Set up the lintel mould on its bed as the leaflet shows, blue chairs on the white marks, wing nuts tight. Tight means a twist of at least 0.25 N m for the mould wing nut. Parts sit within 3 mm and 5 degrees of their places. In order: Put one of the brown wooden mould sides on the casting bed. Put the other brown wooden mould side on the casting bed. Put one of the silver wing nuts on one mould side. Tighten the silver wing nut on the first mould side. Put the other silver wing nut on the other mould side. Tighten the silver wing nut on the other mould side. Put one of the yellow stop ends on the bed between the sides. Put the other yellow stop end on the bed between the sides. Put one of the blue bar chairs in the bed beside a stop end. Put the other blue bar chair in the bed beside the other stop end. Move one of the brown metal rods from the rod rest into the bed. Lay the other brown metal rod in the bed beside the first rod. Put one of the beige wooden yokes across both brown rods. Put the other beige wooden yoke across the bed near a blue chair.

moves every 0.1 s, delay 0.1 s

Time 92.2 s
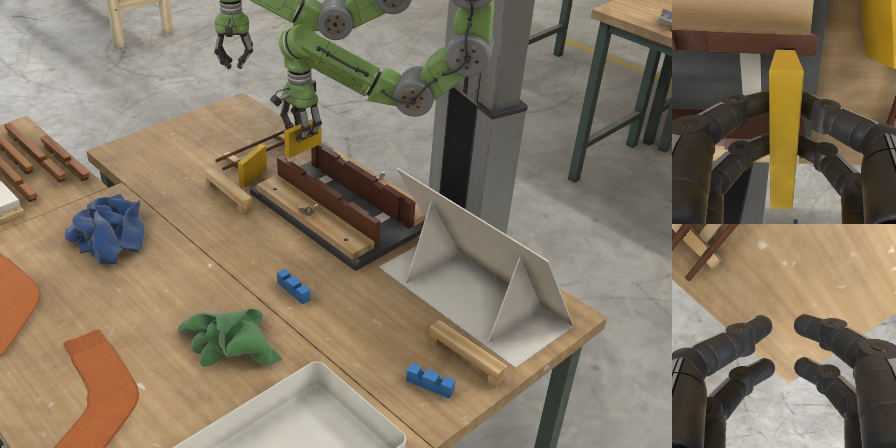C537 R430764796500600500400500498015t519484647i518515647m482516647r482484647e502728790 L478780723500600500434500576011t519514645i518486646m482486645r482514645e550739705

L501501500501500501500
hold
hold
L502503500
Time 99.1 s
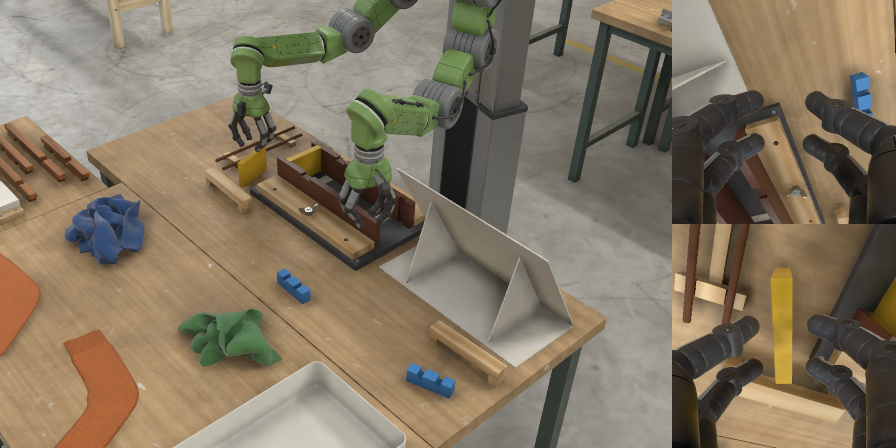C537 R446791732500600500587500452033t519475647i518525647m482525647r482475647e512730773 L517764611500600501406501465029t519522647i518477647m482477647r482523647e558728670

hold
L501499501
hold
R500500501
R499500501
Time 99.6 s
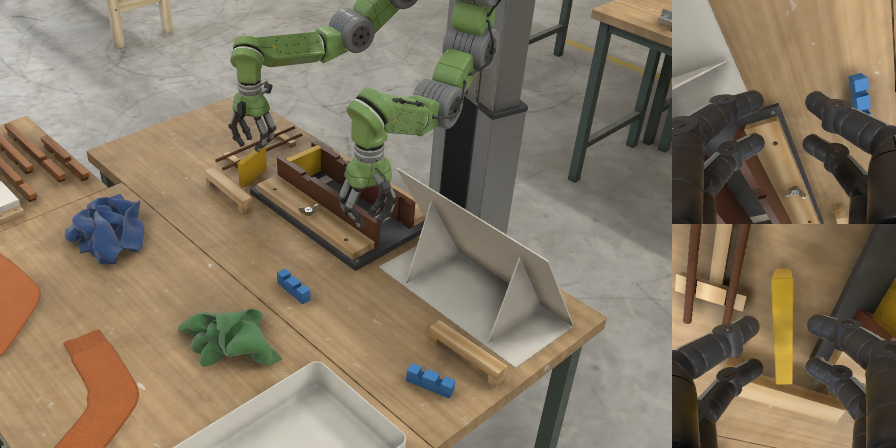C537 R446791732500600500587500452033t519475647i518525647m482525647r482475647e512730773 L517764611500600501406500465029t519522647i518477647m482477647r482523647e558728670

hold
hold
hold
R501509501
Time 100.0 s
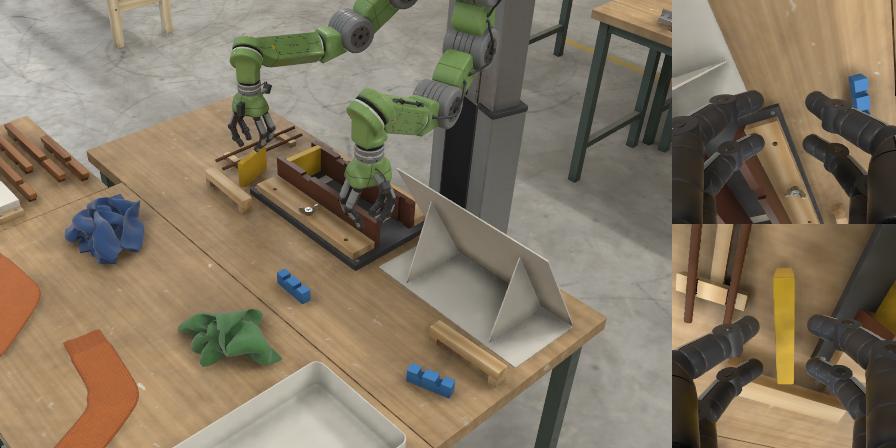C537 R446791732500600500587500452033t519475647i518525647m482525647r482475647e511730773 L517764611500600500406500465029t519522647i518477647m482477647r482523647e558728670

R501519501499501500500
R501525501
R500524501
R501521501500500500500
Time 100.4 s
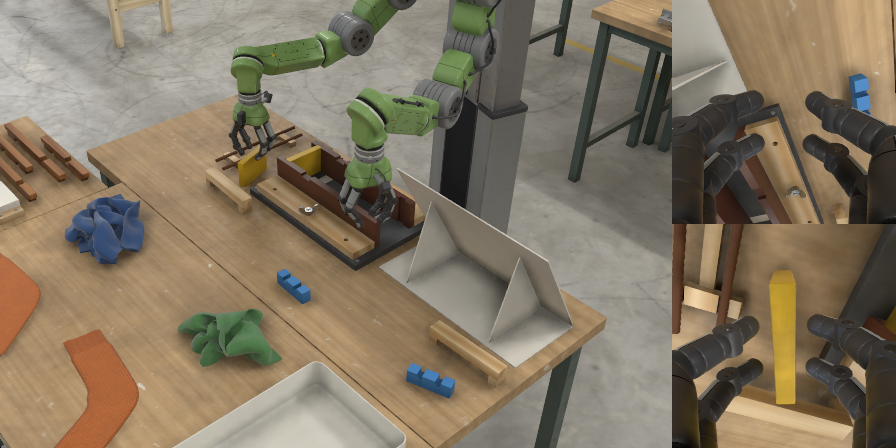C537 R446801732500600500587499451033t519475647i518525647m482525647r482475647e511733773 L517764611500600500406500465029t519522647i518477647m482477647r482523647e558729670

R501514501
R501507501
R501502501
hold
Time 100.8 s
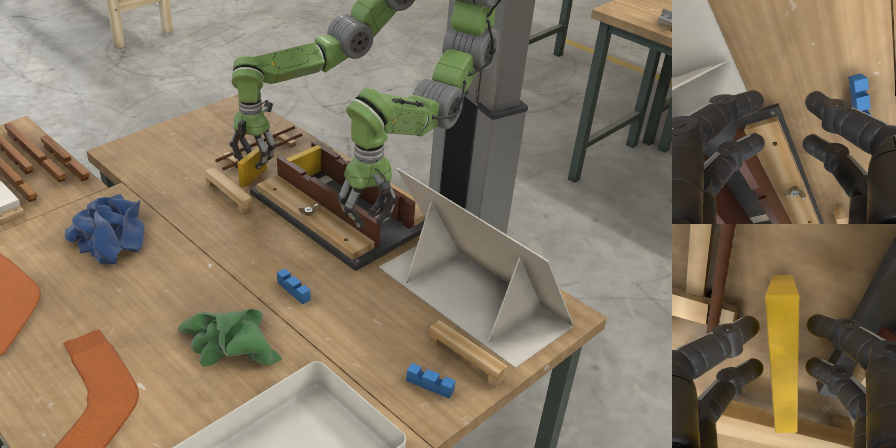C537 R446805732500600500587500451033t519475647i518525647m482525647r482475647e511734773 L517764611500600500406500465029t519522647i518477647m482477647r482523647e558729670

hold
Rt500506500i500494500m500494500r500506500
Rt500512500i500488500m500488500r500512500
Rt500504499i500494498m500494498r500506498
Rt500511496i500482494m500483494r500517494
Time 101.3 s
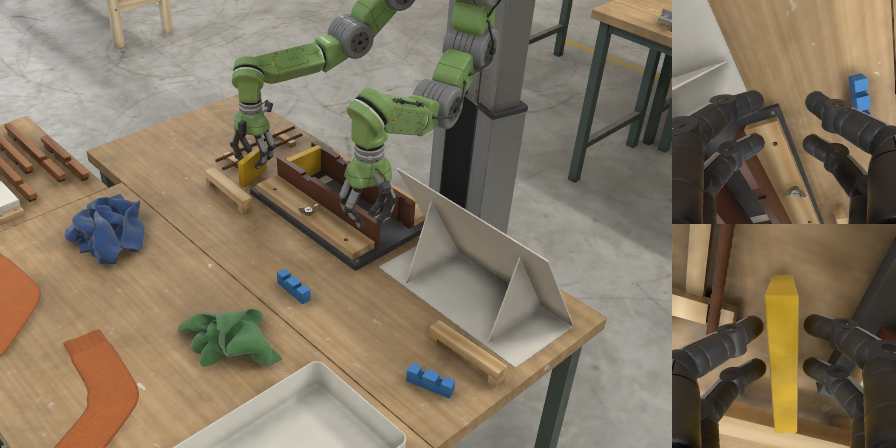C537 R446805732500600500587500451019t519483647i518518647m482518647r482482647e511734773 L517764611500600500406500465029t519522647i518477647m482477647r482523647e558728670

Rt500501500i500496500m500496500r500503500
Rt500507499i500492498m500491498r500508498
Rt500515494i500481491m500480491r500520491
Rt500523488i500469482m500469482r500532482
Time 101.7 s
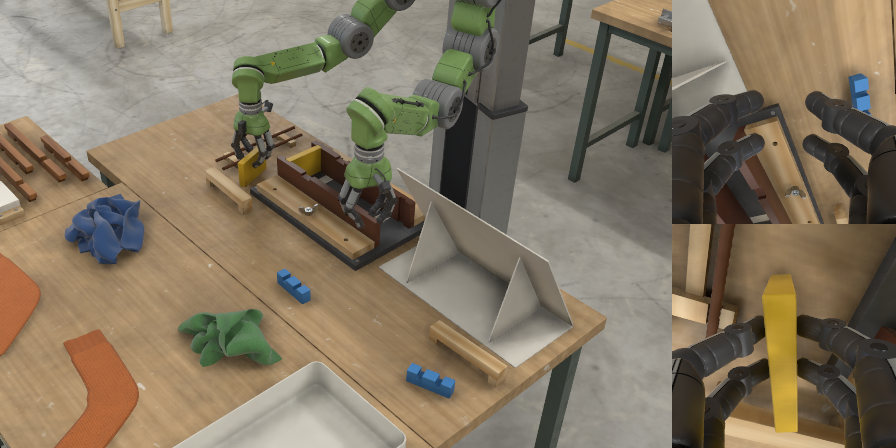C537 R446805732500600500587500451015t519484647i518514646m482515646r482484646e511734773 L517764611500600500406500465029t519522647i518477647m482477647r482523647e558728670

R500491501500499500500r500531483
R501475500500498500500
R503460498500489500500
R507449496500474500500
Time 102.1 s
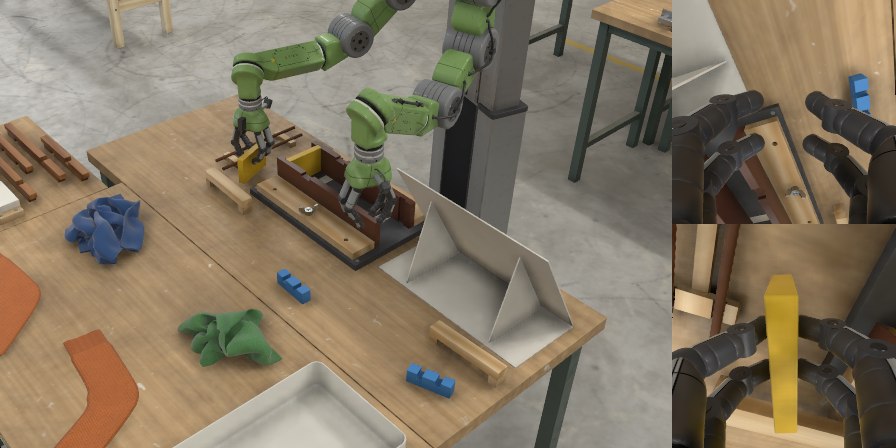C537 R446798732500600500589500453012t519486646i518513646m482514645r482486645e512732773 L517764611500600501406500465029t519522647i518477647m482477647r482523647e558728670

R510451493500460500500
R512462491500452500500
R513474490501448499500
R513481490501446499500
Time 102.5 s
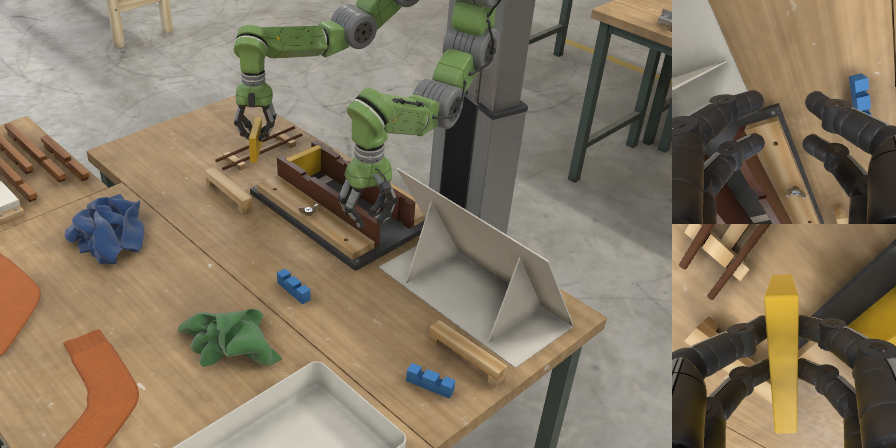C537 R450780728500600499599501511012t519486646i518513646m482514645r482486645e514725772 L517764611500600501406500465029t519522647i518477647m482477647r482523647e558728670

R512484490500446500500e503483497 Le499501499
R513486490500446500500
R513486491500446499500
R513486491500447499500
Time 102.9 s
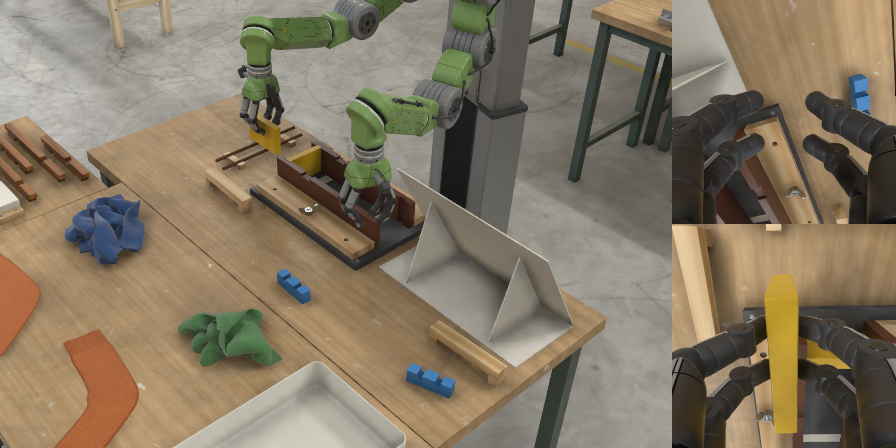C537 R455774724500600500561500579012t519486646i518513646m482514645r482486645e515718772 L517764611500600500406500465029t519522647i518477647m482477647r482523647e558729670

R512486491500447500500e502494497
R512487490500447500500e502499497
R512490491500447500500e502500497
R512495491500448499500e502500497
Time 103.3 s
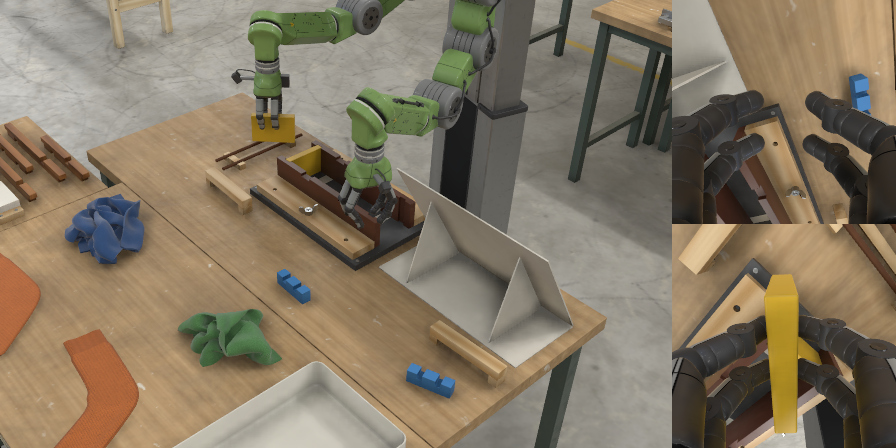C537 R459769720500600501497499600012t519486646i518513646m482514645r482486645e516717771 L517764611500600501406500465029t519522647i518477647m482477647r482523647e558729670

R511505493500457499500e502502498
R507516495499470500500e502505500
R504518498499483500500e502506501
Re501504500
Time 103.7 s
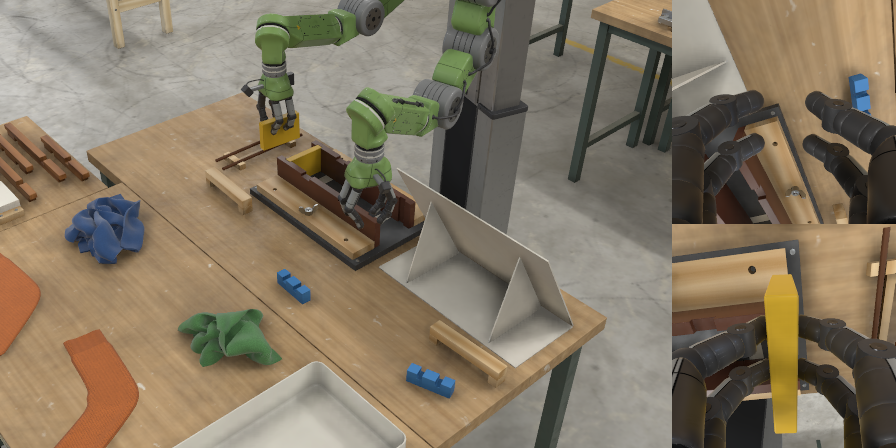C537 R463771716500600501439499580012t519486646i518513646m482514645r482486645e518718770 L517764611500600501406500465029t519522647i518477647m482477647r482523647e558729670

R501501501
hold
hold
B500502500
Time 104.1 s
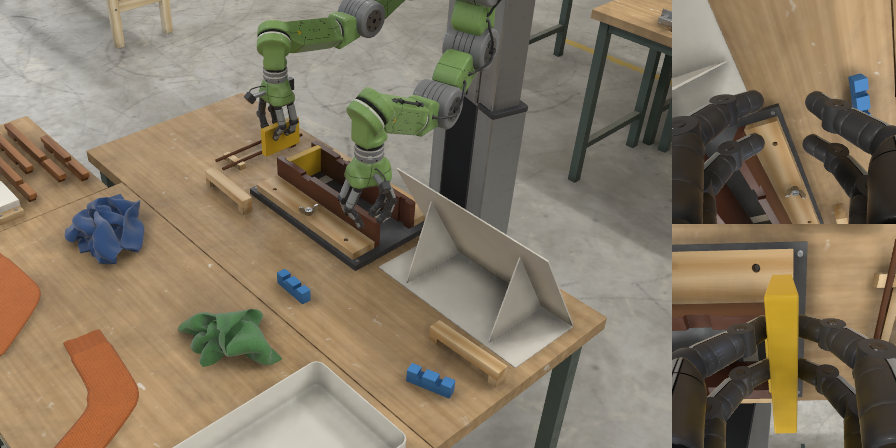C537 R464774716500600500435500576012t519486646i518513646m482514645r482486645e518719770 L517764611500600500406500465029t519522647i518477647m482477647r482523647e558729670

B501509500
B502519500
B503529500
B504538500
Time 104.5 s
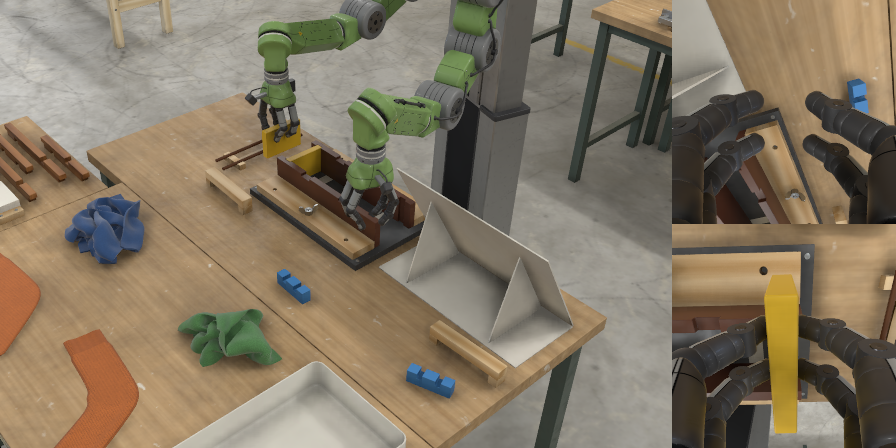C537 R466774710500600500435501576012t519486646i518513646m482514645r482486645e520719764 L519763606500600500406500465029t519522647i518477647m482477647r482523647e560729664

B505546500
B506552501
B507555501
B507557500
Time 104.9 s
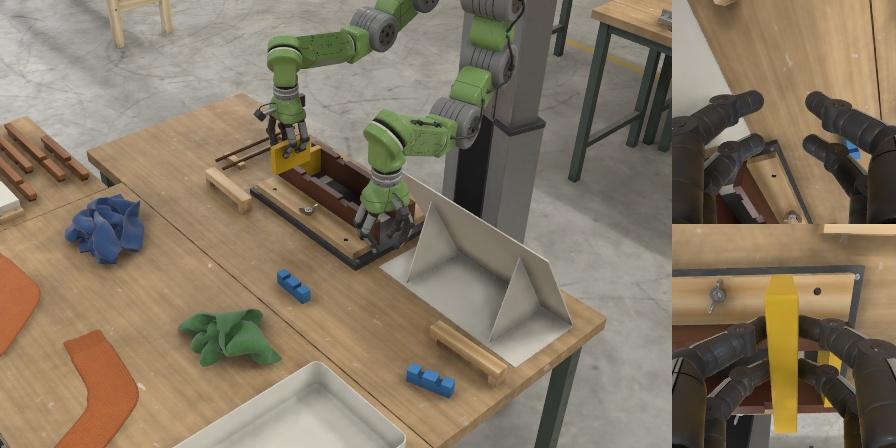C537 R473774688500600500435500576012t519486646i518513646m482514645r482486645e527719743 L526764584500600500406500465029t519522647i518477647m482477647r482523647e567729643

B506557500
B506556500
B506553500
B505547500
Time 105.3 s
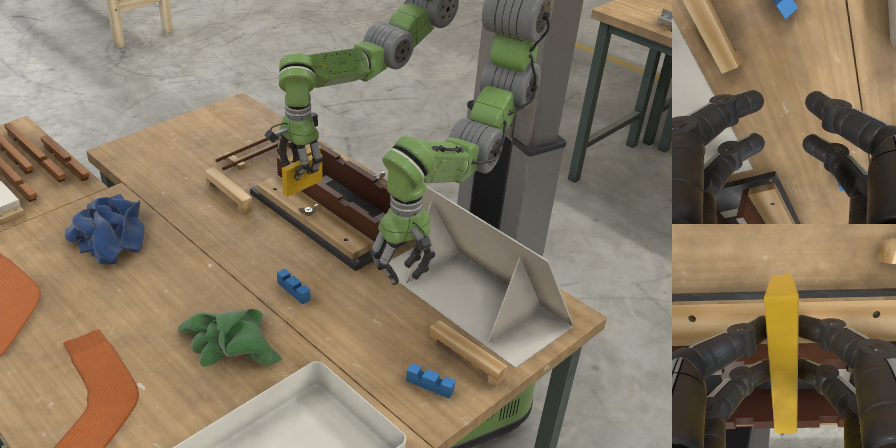C537 R480774668500600500435500576012t519486646i518513646m482514645r482486645e533719726 L533764564500600501406500465029t519522647i518477647m482477647r482523647e573729626

B504541501
B504533501
B503523500
B501512500
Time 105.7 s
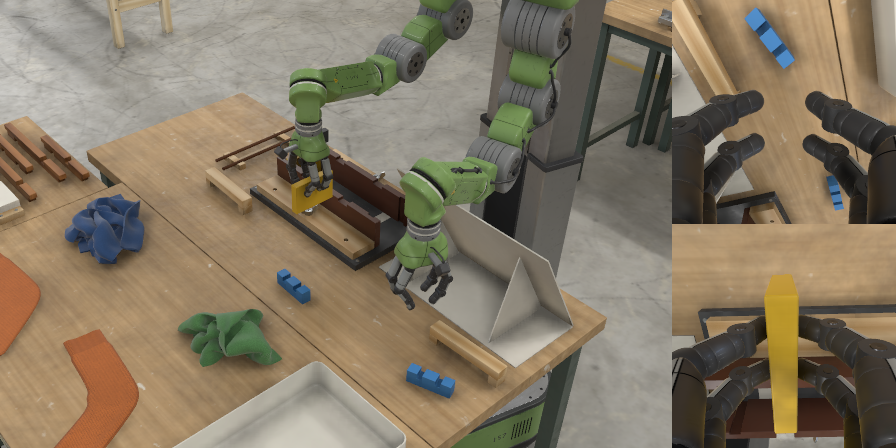C537 R486774651500600501435499576012t519486646i518513646m482514645r482486645e540719707 L539764547500600501406500465029t519522647i518477647m482477647r482523647e580729607

hold
hold
hold
hold
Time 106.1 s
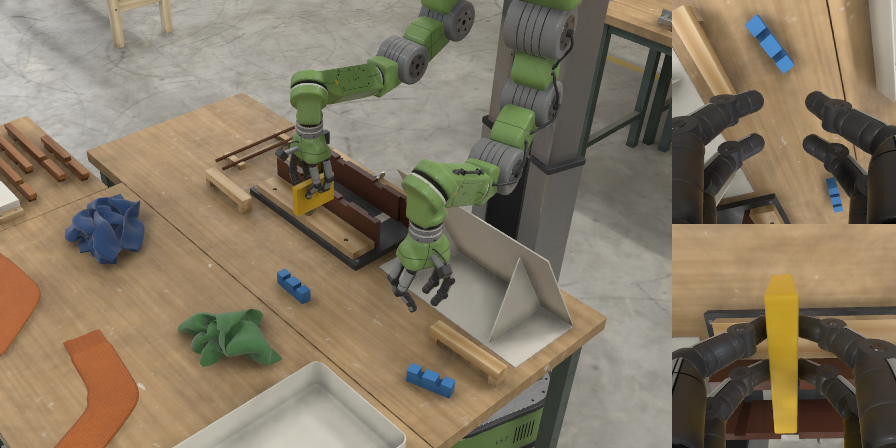C537 R486774652500600500435500576012t519486646i518513646m482514645r482486645e540719706 L539763547500600500406500465029t519522647i518477647m482477647r482523647e580729606

hold
R515499505 L504514496504493498500
R530500514 L507529494507484495500e496502488
R545501521e530508529 L510542492510477492500e493499482
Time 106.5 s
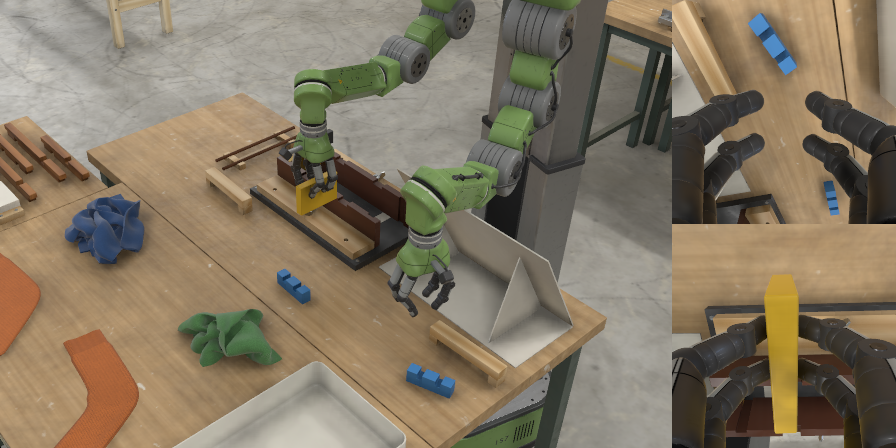C537 R492774654500600500435500576012t519486646i518513646m482514645r482486645e545720710 L541770545504600506411506455029t519522647i518477647m482477647r482523647e579729604

R554502522 L511548491511473489500
R560505520 L512553490511471487500
R559507515 L511551489510473486500
R553508509 L509544491507477488500
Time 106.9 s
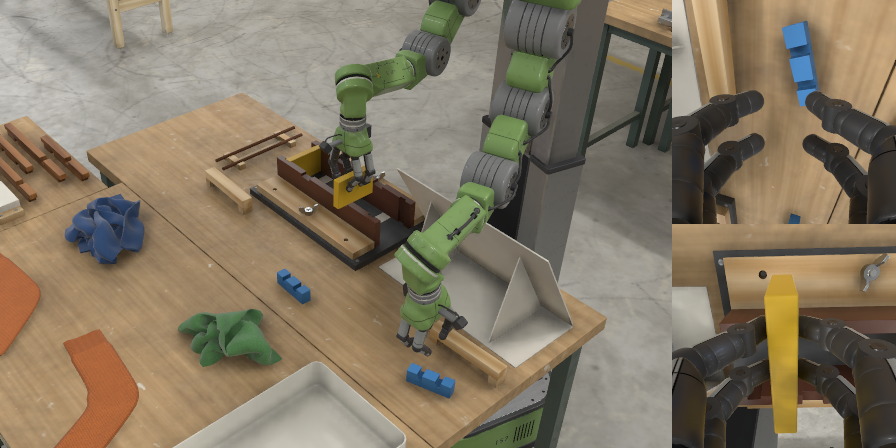C537 R513775661499600500435500576012t519486646i518513646m482514645r482486645e556722721 L545789542514596525435528430029t519522647i518477647m482477647r482523647e576730595

R544508504 L506532493504483490500
R531507501e502511511 L504517497501491495500e495495489
R520505501e500512505 L502504500499497499500e499497497
R510502501
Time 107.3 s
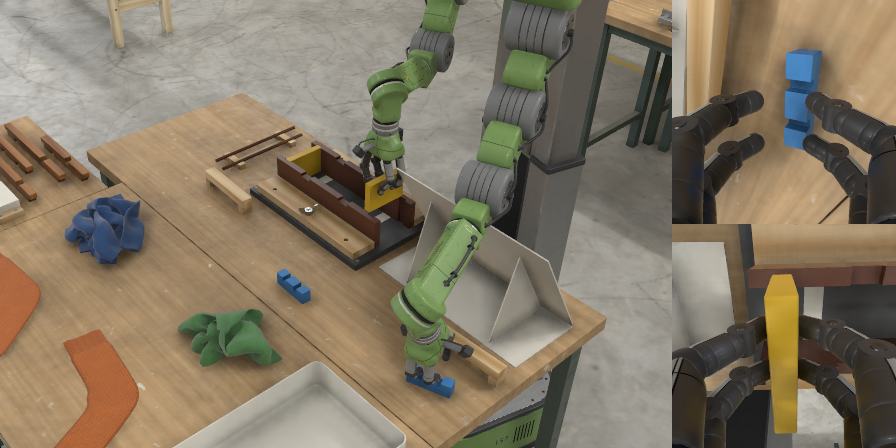C537 R529778661499600500435499576012t519486646i518513646m482514645r482486645e560725731 L547801539519592535454540421029t519522647i518477647m482477647r482523647e572727584

R504500502
hold
hold
hold
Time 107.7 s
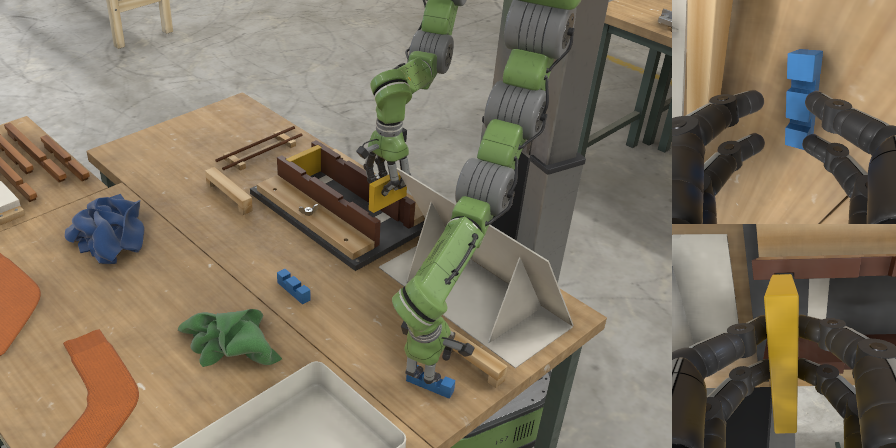C537 R530779661500600500435500576012t519486646i518513646m482514645r482486645e560726732 L548800540519592534454539420029t519522647i518477647m482477647r482523647e572727585

hold
L500499502
L500499503
hold
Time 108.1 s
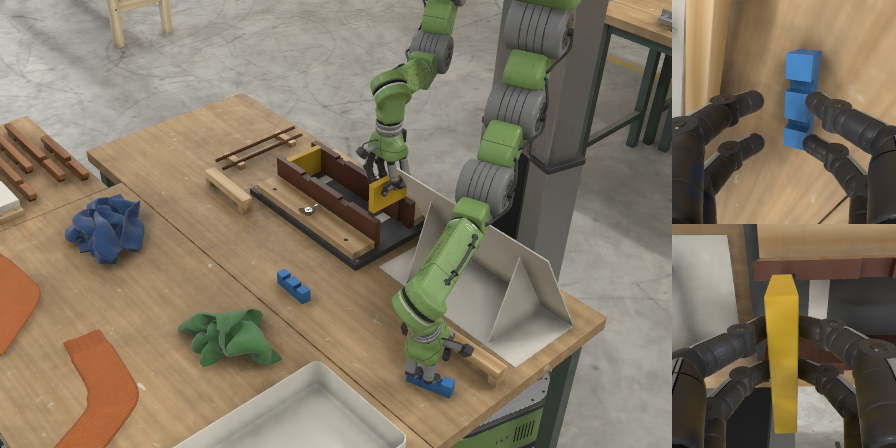C537 R530779661500600500435500576012t519486646i518513646m482514645r482486645e560726732 L547800540519592534454539420029t519522647i518477647m482477647r482523647e572727585

hold
hold
R501504502 L500499501t500505500i500496500m500496500r500504500
R501508503500500501500
R501506503 Li500496500
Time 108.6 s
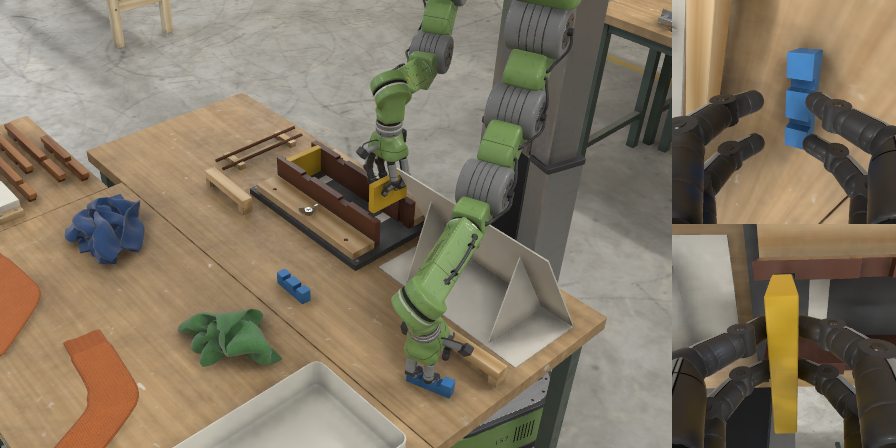C537 R530780662500600500435500576012t519486646i518513646m482514645r482486645e560727732 L547800540519592534454539420033t519525647i518476647m482476647r482525647e572727585

R500502502
R500500502
Rt500520490m500470483
hold
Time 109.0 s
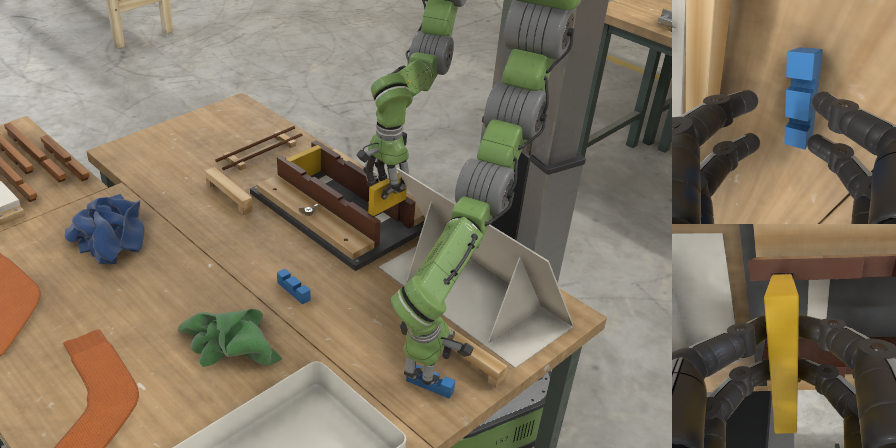C537 R530781662499600500435499576012t519486646i518513646m482514645r482486645e561727733 L547800540519592534454539420038t519527647i518473647m482473647r482527647e572727585

hold
R500502501
R500505502
R501506502
R501505501
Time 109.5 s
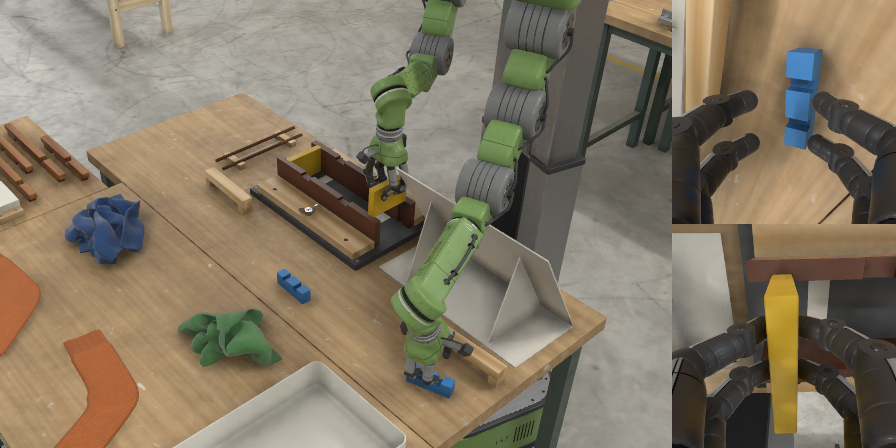C537 R530783662499600501435499576012t519486646i518513646m482514645r482486645e561728733 L547800540519592534454539420038t519527647i518473647m482473647r482527647e572727585

hold
hold
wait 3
R500500502
hold
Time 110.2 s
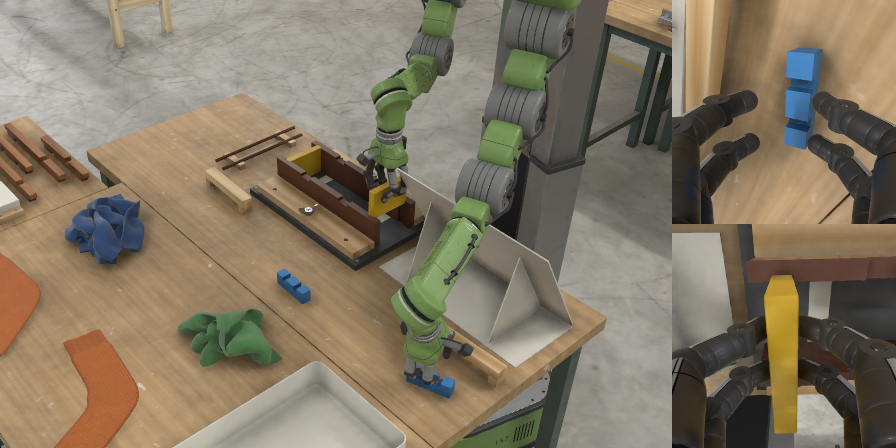C537 R530784662499600500435499576012t519486646i518513646m482514645r482486645e561728733 L547800540519592534454539420038t519527647i518473647m482473647r482527647e572727585

R501499502
hold
hold
hold
R500508502
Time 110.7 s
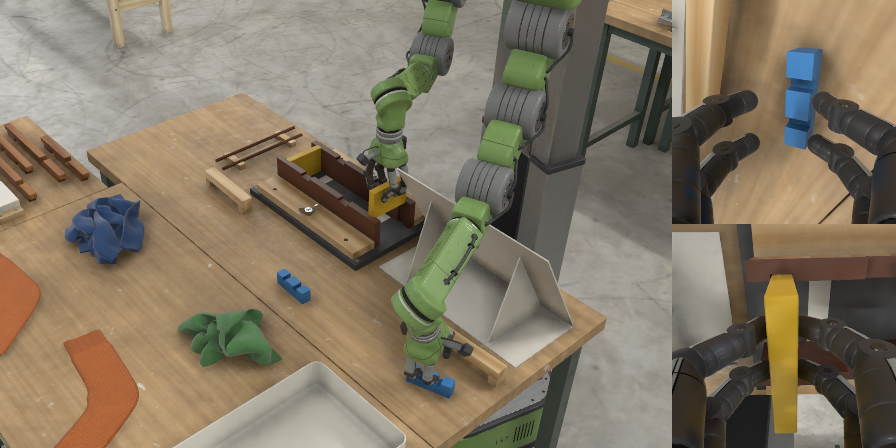C537 R530784662499600500435499576012t519486646i518513646m482514645r482486645e561728733 L547800540519592534454539420038t519527647i518473647m482473647r482527647e572727585

R500517502
R501522501
R501522501
R501522502
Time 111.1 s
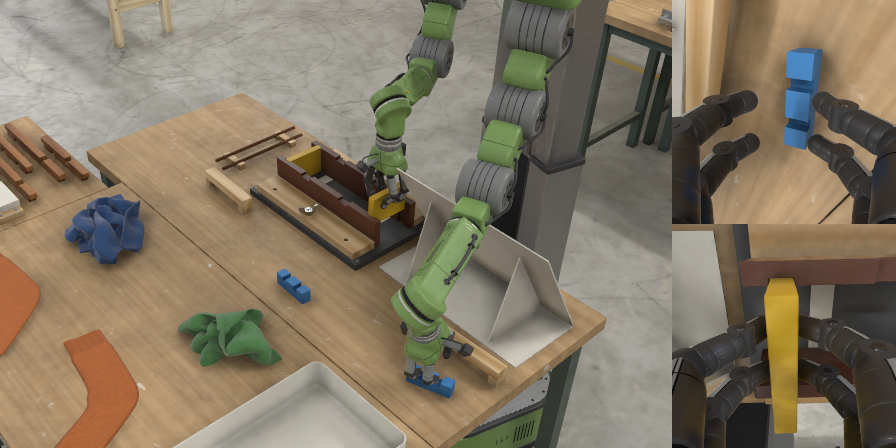C537 R530791662499600501435499576012t519486646i518513646m482513645r482486645e561731733 L547800540519592534454539420038t519527647i518473647m482473647r482527647e572727585

R500521502
R501518501
R501514502
R501508502
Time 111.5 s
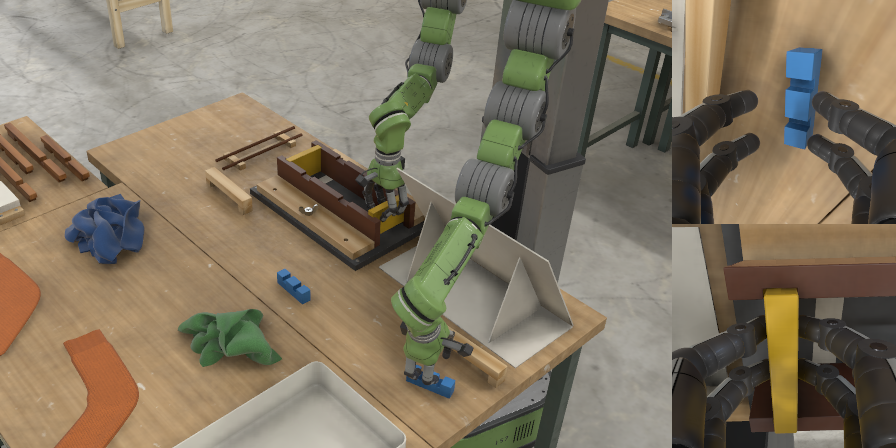C537 R530800662499600501435499576012t519486646i518513646m482513645r482486645e561733733 L547800540519592534454539420038t519527647i518473647m482473647r482527647e572727585

hold
hold
L501513503
L501526504500500499500
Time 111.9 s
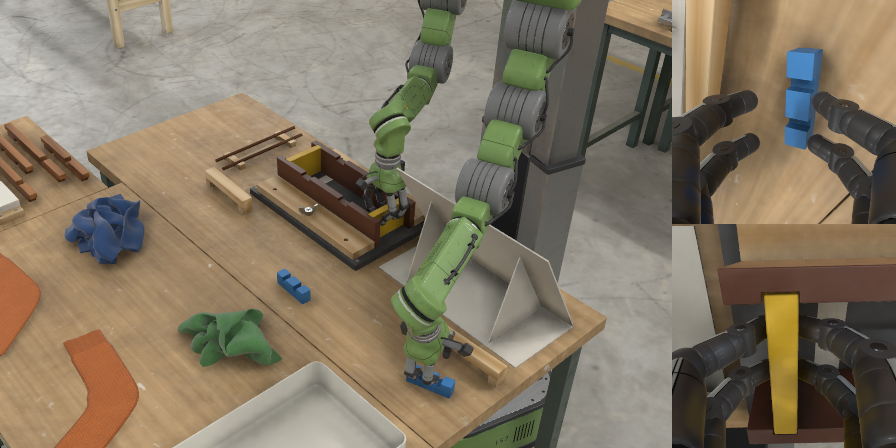C537 R530801662499600500435499576012t519486646i518513645m482513645r482486645e561734733 L547800540519592534454539420038t519527647i518473647m482473647r482527647e572727585

L501528503
L500522501
L500512501
L500503501499499501500
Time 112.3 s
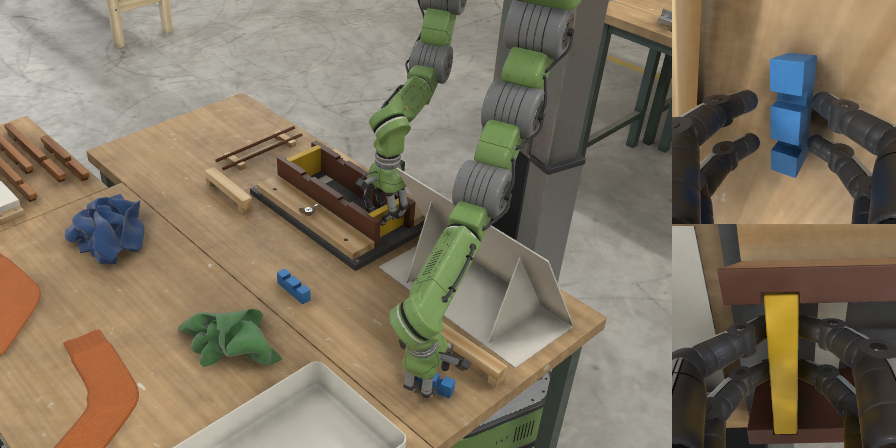C537 R530801662499600500435499576012t519486646i518513645m482513645r482486645e561734733 L548812541520592535455540421038t519527647i518473647m482473647r482527647e570726582

hold
hold
Rt500510496i500483493m500484493r500516493 Lt500494500i500506500m500506500r500494500
Rt500501500i500499500m500499500r500501500 Lt500489500m500510500
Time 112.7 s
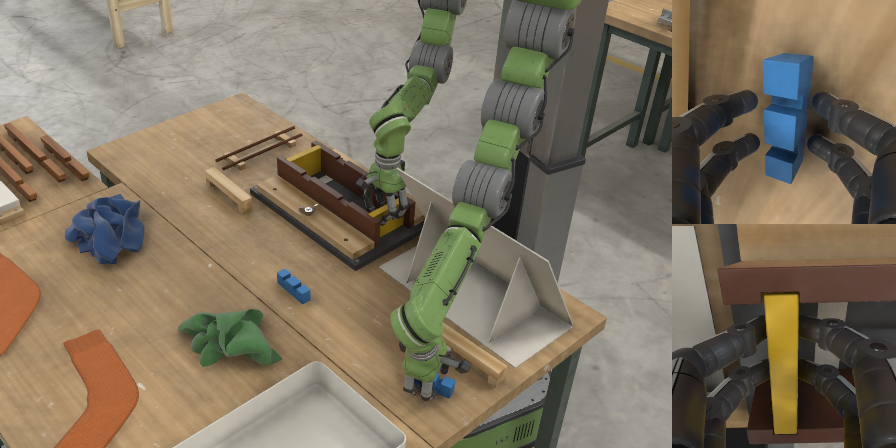C537 R530801662499600500435499576012t519486646i518513645m482513645r482486645e561734733 L547812541519592534455539420038t519527647i518473647m482473647r482527647e570726582

Rt500499500i500501500m500501500r500499500 Lt500494500i500506500m500505500r500494500
Rt500499500i500501500m500501500r500499500 Lt500494500i500506500m500505500r500494500
Rt500498500i500501500m500501500r500498500 Lt500498499i500503499m500503499r500496499
Rt500498500i500502500m500502500r500498500 Lt500494498i500508497m500508497r500492497
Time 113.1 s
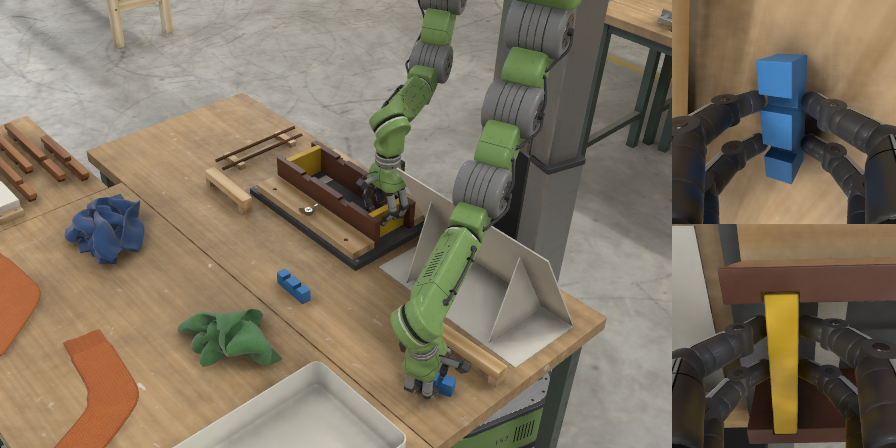C537 R530801662499600500435499576016t519484646i518516646m482516646r482484646e561734733 L547812541519592534455539420024t519519647i518479647m482480647r482521647e570726582

R500500501t500494500i500507500m500506500r500494500 Lt500491496i500513495m500513495r500487495
Rm500506500 Lt500490496i500514495m500514495r500486495
Lm500512496r500487495
Rm500503501r500498501 Lt500492497i500510497m500509497r500489496
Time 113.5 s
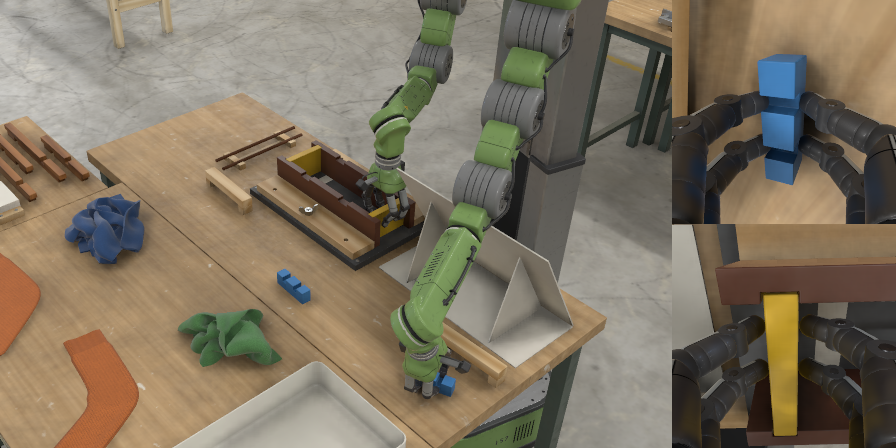C537 R530801662499600500435499576026t519479646i518521646m482520646r482479646e561734733 L547812541519592534455539420020t519517646i518482646m482483645r482519646e570726582

R501490501 L500491502500501500500t500494498i500507498m500506498r500492497
R501475501 L500475503
R491461504500503500500 L497462512499504501500
R475455511500508500500 L493455528499510503500t500493497i500509497m500508497r500490496
